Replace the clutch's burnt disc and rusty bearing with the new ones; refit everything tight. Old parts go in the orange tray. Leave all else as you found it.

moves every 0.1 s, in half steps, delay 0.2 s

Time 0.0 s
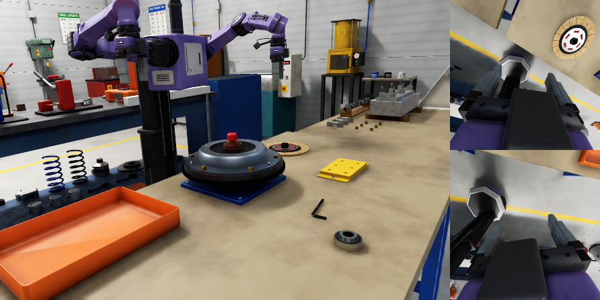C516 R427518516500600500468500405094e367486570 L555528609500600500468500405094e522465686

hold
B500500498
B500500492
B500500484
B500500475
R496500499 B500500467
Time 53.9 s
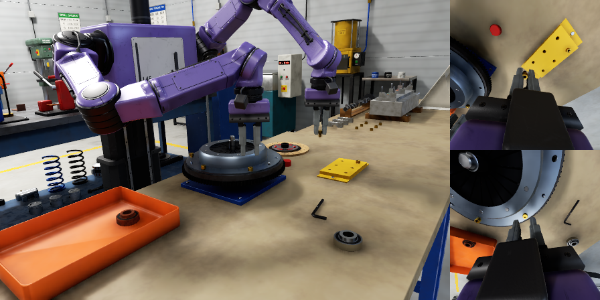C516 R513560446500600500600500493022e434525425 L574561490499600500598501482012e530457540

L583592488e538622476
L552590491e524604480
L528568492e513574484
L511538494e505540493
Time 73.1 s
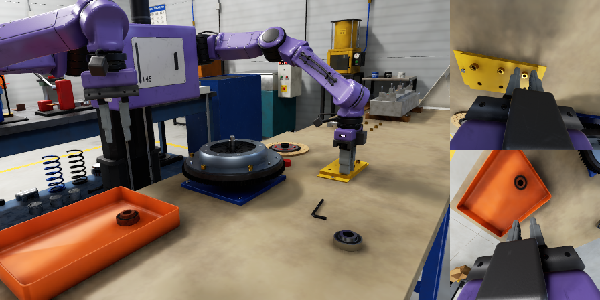C516 R446538406500600500594500535022e364498416 L585585477500600500436500423022e541493539

L466414486500518500500
L447400479500526500500e497424520
L426398467500534500500e491426517
L407410460500540502500
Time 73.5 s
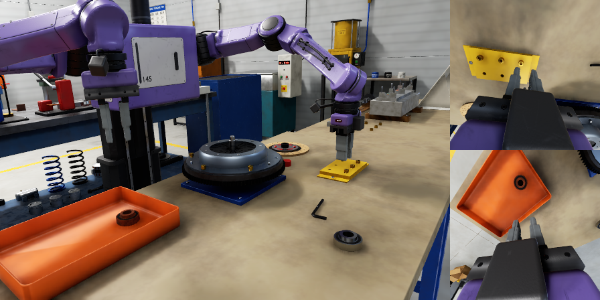C516 R446538406500600500594500535022e364498416 L579571475501600500429500430022e541481542

L389438451500546502500
L373466444500552500500
L362486440500554500500e471478465
L356494437502556500500e468490458
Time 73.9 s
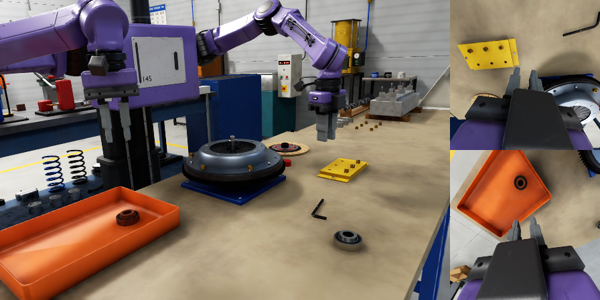C516 R446538406500600500594500535022e364498416 L564559468500600500415500448022e539473542

L354498437502556502500e466500450
L354502437500556502500e461502445
L358510440500554502500e457510442
L366516443500552500500e455518440
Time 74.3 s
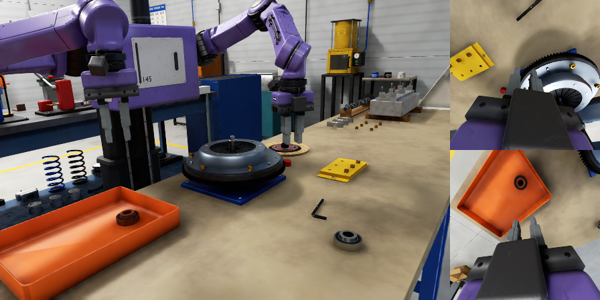C516 R446538406500600500594500535022e364498416 L538558457500600500402500480022e533470535

L396516454500540500500
L430510470498528502500
L466504484
R502500502 L487502496
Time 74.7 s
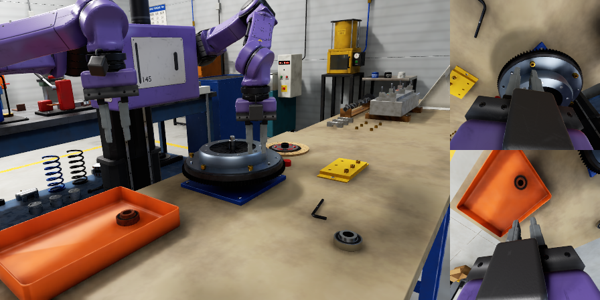C516 R446538406501600500594499535022e364498416 L514560447500600500401500512022e524472523

L498500500500500500500
hold
hold
L500526500
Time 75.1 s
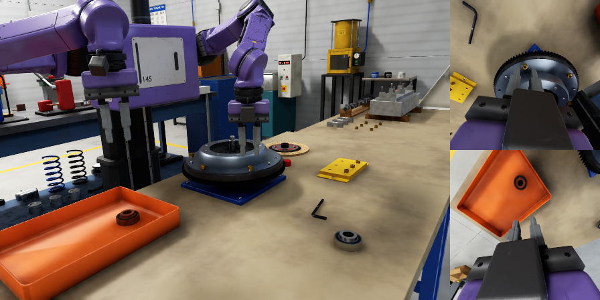C516 R446538406500600500594500535022e364498416 L513561446500600500401500514022e524473523

L500552500
L500558500
L500542500500500500493
L500520500
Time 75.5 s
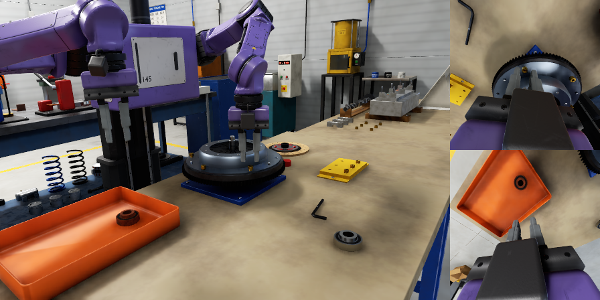C516 R446538406501600500594500535022e364498416 L513567446500600500401500514022e523476521

L500508500500500500485
hold
hold
L502498500500492500500
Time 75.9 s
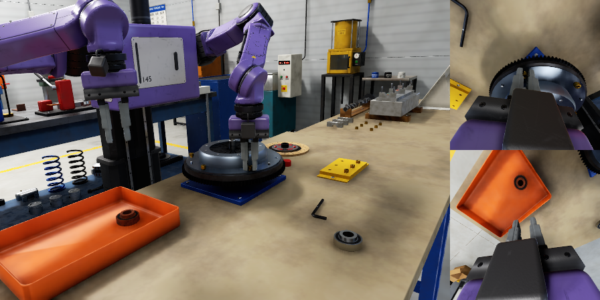C516 R446538406501600500594500535022e364498416 L513570446500600500401500514011e523478520

L500496500500480500500
L500494500500450500500e494490499
L500494502500422500500
L500496502500402500500
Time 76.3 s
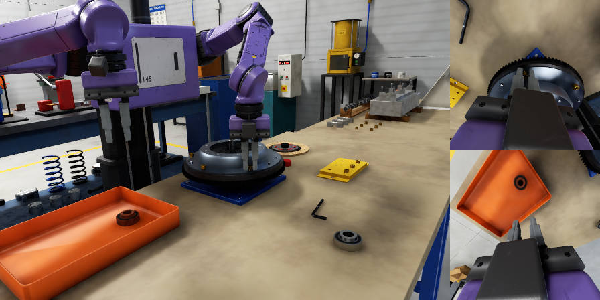C516 R446538406500600500594500535022e364498416 L513570446500600500400500506011e523477520

L500498500500396500500
L500498500500398500500e475476490
L500498500500404500500
L502498500500434500500
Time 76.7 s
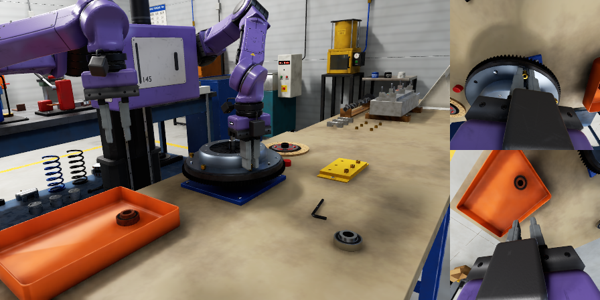C516 R446538406500600500594500535022e364498416 L513569446500600500414500449011e519473519

hold
L500498500
hold
hold
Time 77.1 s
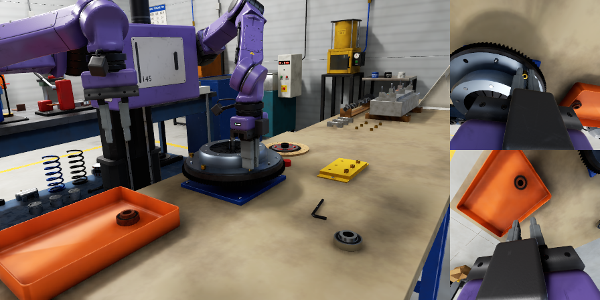C516 R446538406500600500594500535022e364498416 L513569446500600500439500421011e516470518

L500486500
L504466503
L516434513
L532416526e521450544
L548430539e530456552
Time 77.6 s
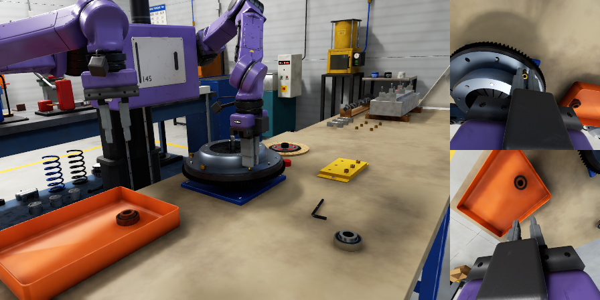C516 R446538406501600500594500535022e364498416 L513565446500600500438500421011e516467519

L565464549e538474551
L586490565e547482559
L606500579e555488570
L621500589e560492579
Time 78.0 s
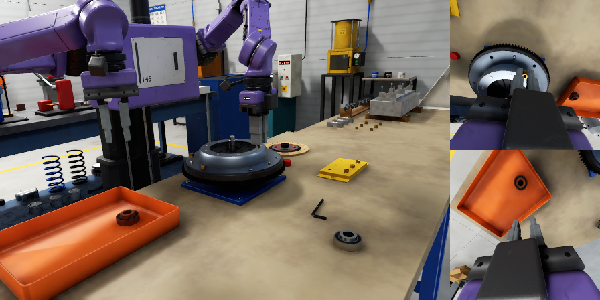C516 R446538406501600500594499535022e364498416 L520555452500600500438500421011e521461526

L626500594e555496582
L628500596e551502584
L626502596e547508583
L626500596e541512580
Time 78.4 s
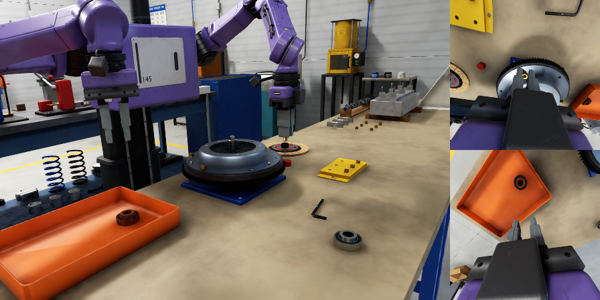C516 R446538406501600500594499535022e364498416 L541554467500600500438499421011e531459540

L624500594e536516575
L624504594e533524568
L619514589e529530558
L604540580e528542541
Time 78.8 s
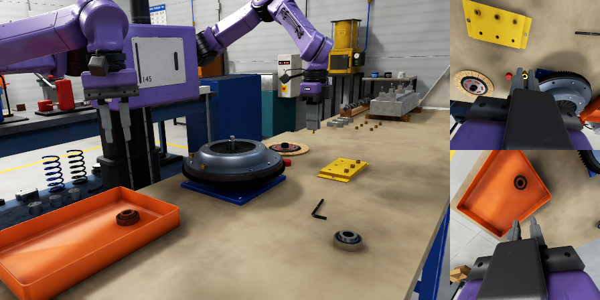C516 R446538406501600500594499535022e364498416 L564555484499600500438499421011e539461555

L588568566
L567598550
L551608537
L533592524
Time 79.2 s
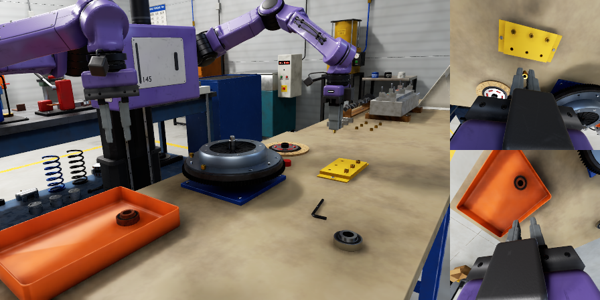C516 R446538406501600500594500535022e364498416 L583561499499600500438500421011e544469563

L518564513498500498500
L508534503
hold
hold
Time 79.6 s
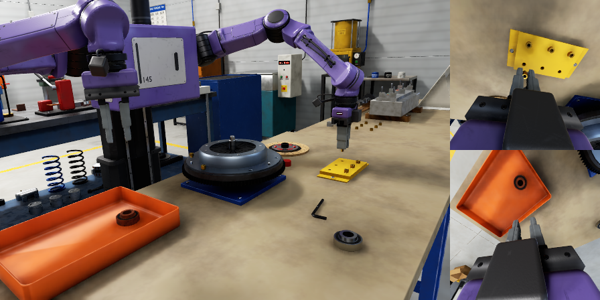C516 R446538406500600500594500535022e364498416 L591578505500600500438500421011e548479561

L500500500
hold
hold
L500510500
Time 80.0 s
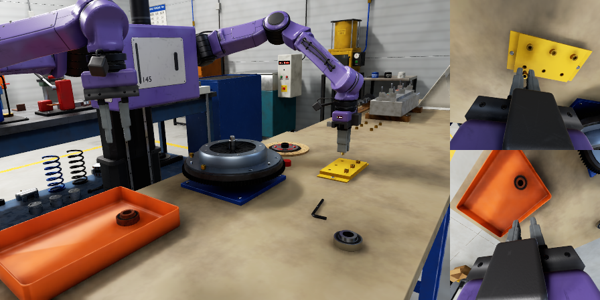C516 R446538406500600500594500535022e364498416 L591579504500600500438500421011e548480561

L500520500
L500526500
L500526500e504520499
L500524500
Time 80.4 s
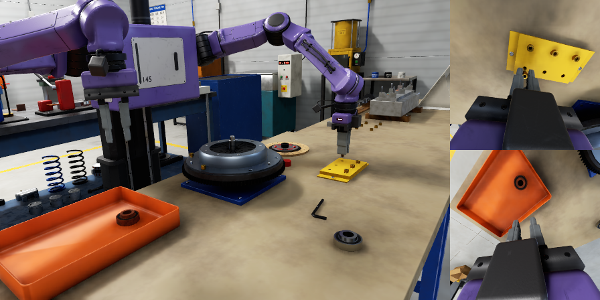C516 R446538406501600500594500535022e364498416 L591581504500600500438500421011e548481560

L500520500
L500514502
L500508500
hold
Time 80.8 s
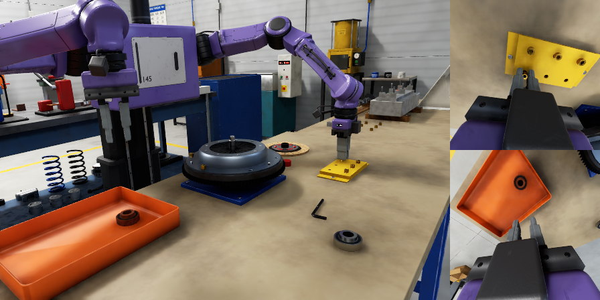C516 R446538406500600500594500535022e364498416 L591586504500600500438500421011e548484560

L500502500
hold
hold
L500500500500500500510
hold
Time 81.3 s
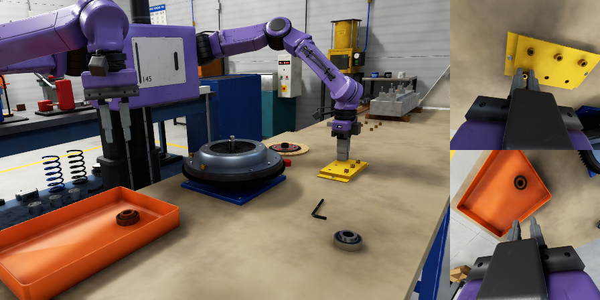C516 R446538406500600500594500535022e364498416 L591586504500600500438500421011e548485560

hold
hold
L500494502
L500486502
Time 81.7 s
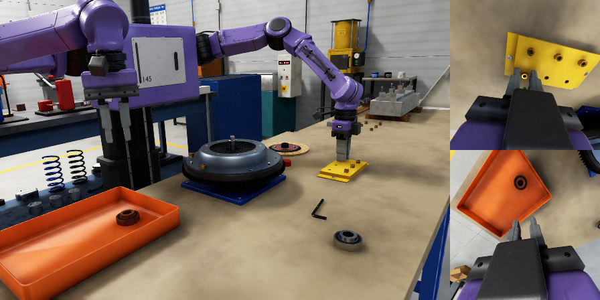C516 R446538406501600500594500535022e364498416 L591586504500600500438500421021e548485560

L494472499500502500500
L485454493500508500500
L466440482500518500500
L442432470500532500500
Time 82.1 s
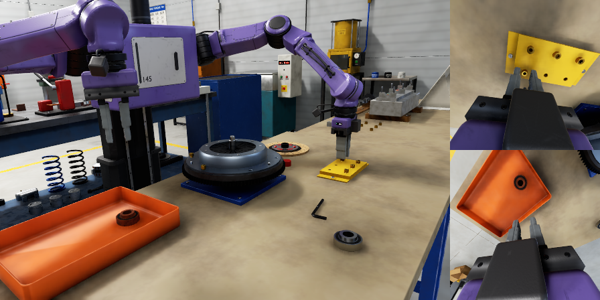C516 R446538406500600500594500535022e364498416 L590582504500600500437500422021e548481561

L418428460500546500500e486444512
L401422451500558500500e484446510
L391422447500564500500e483450503
L386428442502566500500e481456493
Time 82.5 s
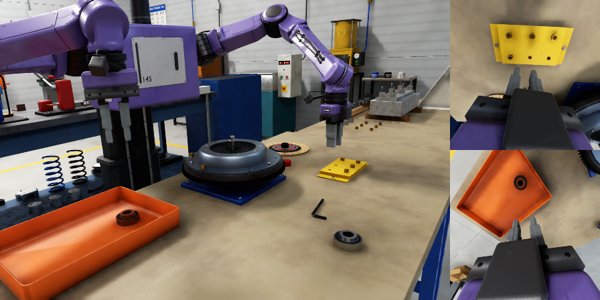C516 R446538406500600500594500535022e364498416 L577569498500600499419500441021e546471563

L378446441502568502500
L372466438502570502500
L367482435500572502500
L365494433500574500500e483496444
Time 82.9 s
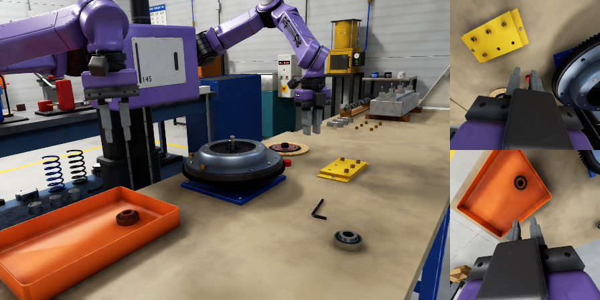C516 R446538406500600500594500535022e364498416 L556559487500600500402500479021e542464560

L363498432500574500500e482504438
L363500434500574500500e479510432
L363500434500574502500e474512427
L363500434500574502500e468514424
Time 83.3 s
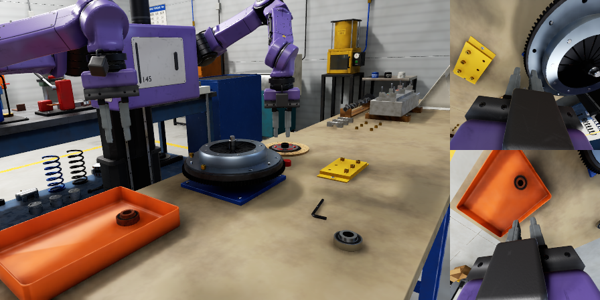C516 R446538406500600500594500535022e364498416 L531558475501600500403501525021e538464549

L365500433500574502500e463518421
L365500433500574502500e457524418
L365506433500574500500e451532417
L365514433498574500500
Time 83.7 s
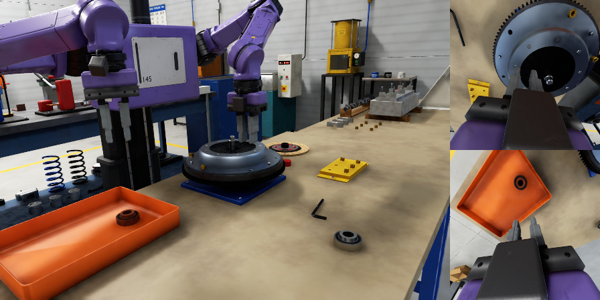C516 R446538406500600500594500535022e364498416 L510558464500600501421500562021e534466538

L384518444498564502500
L416514459498546502500
L451506478498526502500
hold
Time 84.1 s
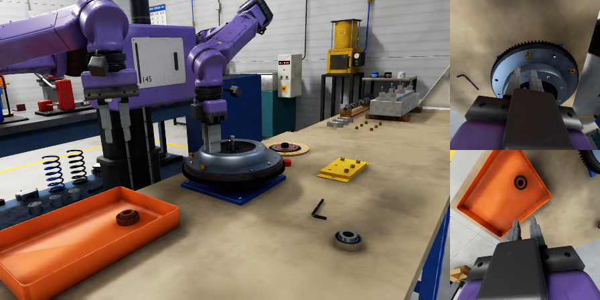C516 R446538406501600500594500535022e364498416 L485560452500600501458500591021e522473521

L496500497500504500500
hold
L500500500500500500500
L500500500
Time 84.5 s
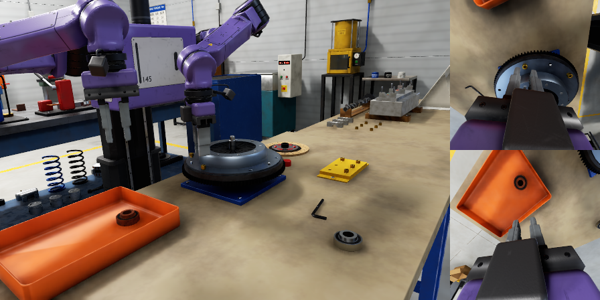C516 R446538406500600500594500535022e364498416 L483560451500600500463500593021e520474519

L500514500
L500540500e501526492
L500554502e502534490
L500548500
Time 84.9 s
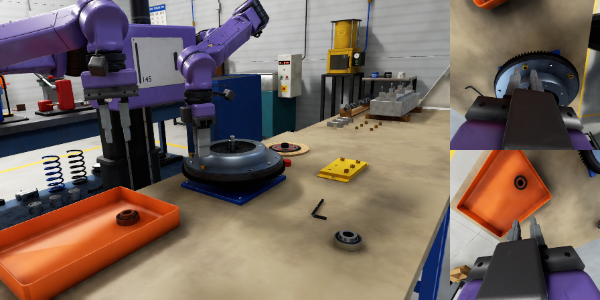C516 R446538406501600500594500535022e364498416 L482563451500600500462500593021e520475519

L500530500498500500493
L500514500
hold
hold
